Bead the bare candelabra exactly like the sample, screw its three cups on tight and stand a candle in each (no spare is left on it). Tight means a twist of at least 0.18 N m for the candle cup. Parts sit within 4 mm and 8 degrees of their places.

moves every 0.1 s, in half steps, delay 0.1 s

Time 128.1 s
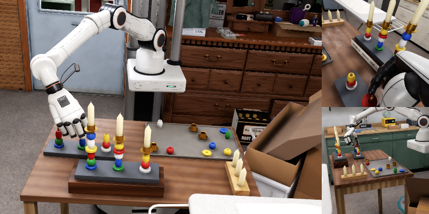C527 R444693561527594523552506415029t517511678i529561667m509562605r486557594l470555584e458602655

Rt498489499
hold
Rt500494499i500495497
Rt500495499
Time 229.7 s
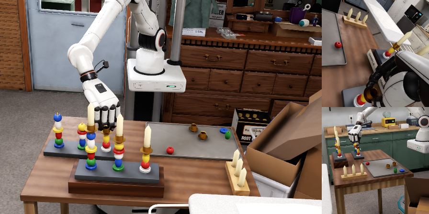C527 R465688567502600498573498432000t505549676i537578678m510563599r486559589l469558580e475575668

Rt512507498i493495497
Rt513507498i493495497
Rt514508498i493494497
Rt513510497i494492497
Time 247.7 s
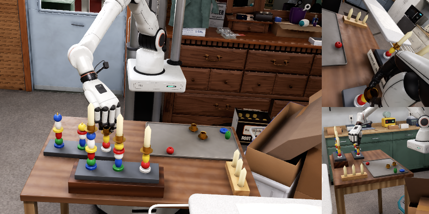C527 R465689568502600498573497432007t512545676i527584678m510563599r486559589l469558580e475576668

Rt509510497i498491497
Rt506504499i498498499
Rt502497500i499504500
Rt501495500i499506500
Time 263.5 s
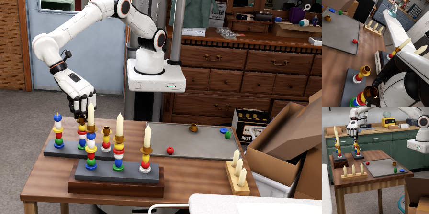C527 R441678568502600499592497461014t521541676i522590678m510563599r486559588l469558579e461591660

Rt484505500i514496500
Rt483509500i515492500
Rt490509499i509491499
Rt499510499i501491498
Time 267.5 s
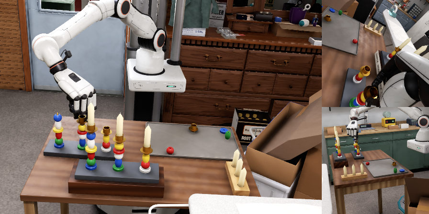C527 R441678568502600499592497461015t519540676i525591678m510563599r486559588l469558579e461591660

Rt484509500i514491500
Rt492510499i508491499
Rt501510499i500490498
Rt508511499i495489498
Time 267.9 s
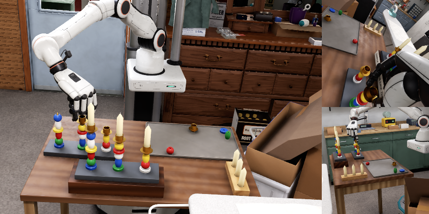C527 R441678567502600499592497461000t503551676i540580677m510563599r486559588l469558579e461591660

Rt509510499i494490497
Rt510506500i495493498
Rt510505499i495494497
Rt511505499i494495498
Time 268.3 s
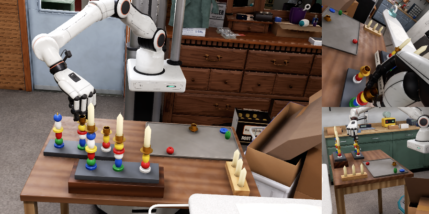C527 R441678568502600499592497461000t505551676i537579678m510563599r486559588l469558579e461591660

Rt512506498i493494497
Rt513506498i493494497
Rt513508497i493493496
Rt513509497i494491497
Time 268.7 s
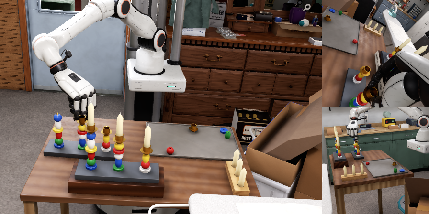C527 R441678567502600499592497461007t513546676i529585678m510563599r486559588l469558579e461591660

Rt511510497i495490497
Rt509511497
Rt503498499i498502499
Rt501495499i499505499
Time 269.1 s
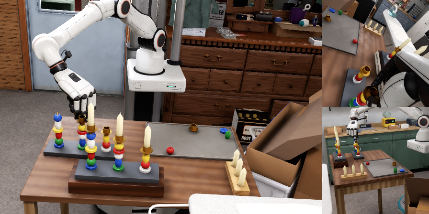C527 R441678567502600499592497461010t521544676i522587678m510563599r486559588l469558579e461591660

Rt499496500i502504500
Rt492498500i508501500
R502498502t486504500i514496500
Rt483508500i515492500
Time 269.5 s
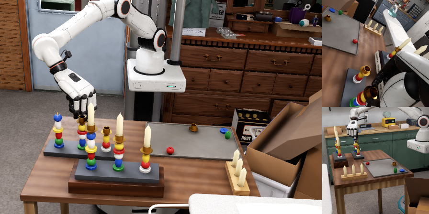C527 R441678568502600499592497461015t516540676i527590678m510563599r486559588l469558579e461591660

Rt488510500i510492500
Rt497510500i503491499
Rt506511499i497490498
Rt509511499i494489497
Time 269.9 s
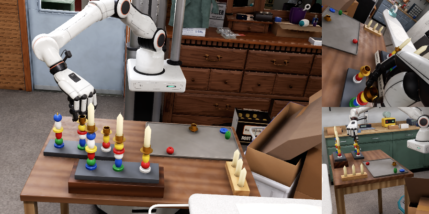C527 R441678568502600499592497461000t504552676i539579677m510563599r486559588l469558579e461591660

Rt510506500i495493498
Ri495494498
Rt511505499i495494498
Rt511505498i494494497
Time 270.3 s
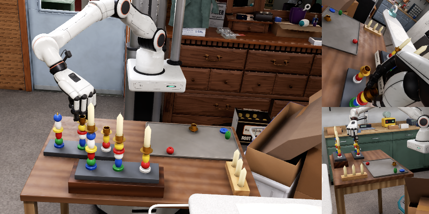C527 R441678568502600499592497461000t506550677i536581678m510563599r486559588l469558579e461591660

Rt512506497i493494496
Rt513507497i493493496
Rt513509497i493492497
Rt512510497i494491497
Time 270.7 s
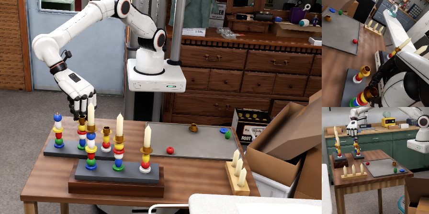C527 R441678567502600499592497461008t514545676i527585678m510563599r486559588l469558579e461591660

Rt510511497
Rt504499500i497501500
Rt502496500i499504500
Rt501496500i500504500
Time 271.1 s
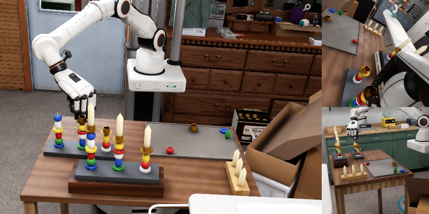C527 R441678567502600499592497461011t520543676i522588678m510563599r486559588l469558579e461591660

Rt495497499i505502499
Rt488502500i512499500
Rt483507500i516494500
Rt486509500i514492500
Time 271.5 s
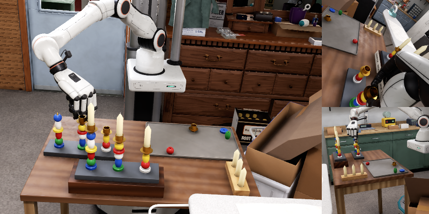C527 R441678568502600499592497461014t512541676i531590678m510563599r486559588l469558579e461591660

Rt494509499i506491499
Rt503510499i498490498
Rt509511499i494489497
Rt510507500i494492498
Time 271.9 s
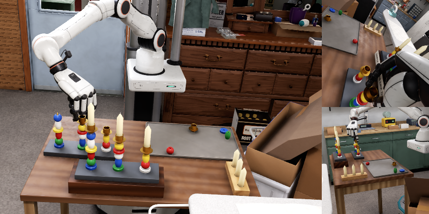C527 R441678568502600499592497461000t504552676i539579677m510563599r486559588l469558579e461591660

hold
Rt510506499i495494498
Rt511506498i495494497
Rt512506498i494494497
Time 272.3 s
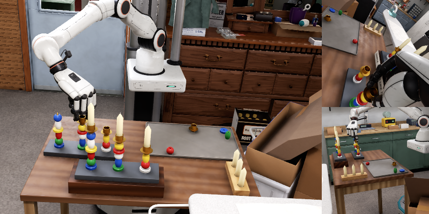C527 R441678568502600499592497461001t507550676i535581678m510563599r486559588l469558579e461591660

Rt513507497i493493496
Rt513508497i493493496
Rt512509497i493491497
Rt511511497i495490497
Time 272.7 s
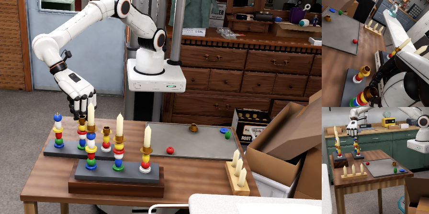C527 R441678567502600499592497461008t515545676i527586678m510563599r486559588l469558579e461591660

Rt505500500i496501500
Rt503497500i499503500
Rt501495500i500504500
Rt498497500i503503500
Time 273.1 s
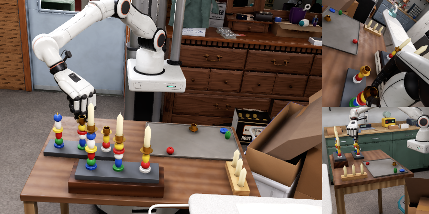C527 R441678568502600499592497461012t521543676i522589678m510563599r486559588l469558579e461591660

Rt491500500i509500500
Rt484505500i514496500
Rt483509500i515492500
Rt490509499i509491499
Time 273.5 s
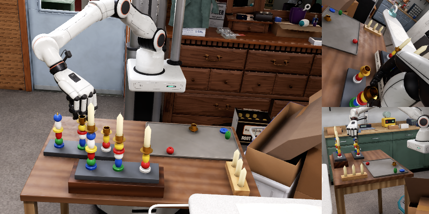C527 R441678568502600499592497461011t509543676i534588678m510563599r486559588l469558579e461591660

Rt499510499i501491498
Rt507511499i495489498
Rt509511499i494489497
Rt510506499i496493498
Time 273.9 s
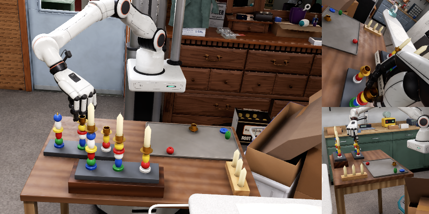C527 R441678568502600499592497461000t504552676i538579678m510563599r486559588l469558579e461591660

Rt510505499i495494497
Rt511505499
Rt512506498i494494497
Rt512506498i493494497
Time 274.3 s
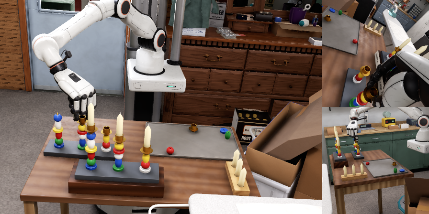C527 R441678567502600499592497461002t508549676i534582678m510563599r486559588l469558579e461591660

Rt513507498i492493497
Rt513509497i493492496
Rt512510497i495491497
Rt510511497i497490497
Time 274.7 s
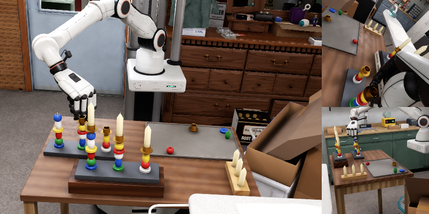C527 R441678567502600499592497461009t517545676i524586678m510563599r486559588l469558579e461591660

Rt504498500i498502500
Rt502495500i499504500
Rt500495500i501504500
Rt494498500i506502500
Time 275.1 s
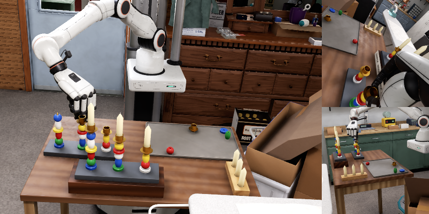C527 R441678568502600499592497461013t521542676i522590678m510563599r486559588l469558579e461591660

Rt487503500i513498500
Rt483508500i516493500
Rt487510499i512491499
Rt495510499i504491499
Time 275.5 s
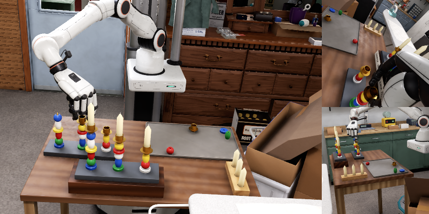C527 R441678568502600499592497461006t504547676i539585678m510563599r486559588l469558579e461591660

Rt504510499i497490498
Rt509511499i494489497
Rt510506500i495492498
Ri496494498
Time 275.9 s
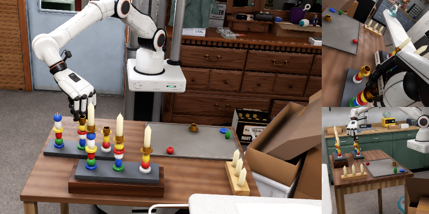C527 R441678567502600499592497461000t505552676i538579677m510563599r486559588l469558579e461591660

Rt510505499i495494498
Rt511506498i494494497
Rt512506498i493494497
Rt513507497i493493496
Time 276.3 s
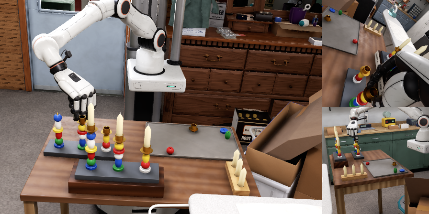C527 R441678567502600499592497461002t508549676i534582678m510563599r486559588l469558579e461591660

Rt513508497i493492496
Rt513509497i494491497
Rt511511497i496490497
Rt505499500i496501500
